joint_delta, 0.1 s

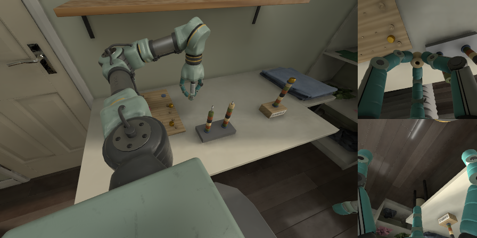R joints 116 18 -102 100 -97 99 138, 451 -34 227, 0 0 -100, 0 100 0, 142, tips 0 -82 147, 71 41 147, -71 41 147. L joints 96 96 -78 115 -133 134 -21, 297 520 186, 0 1 -100, 99 15 0, 17, tips 0 16 146, 14 -8 146, -15 -8 146. Torso joints 253. Base. Head 67 46. Camera 55 77 550, 27 64 -72, 92 -38 0

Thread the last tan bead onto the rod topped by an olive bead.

L522406555522472618544485t500491496i487507493m513507493 B500500500 E499500
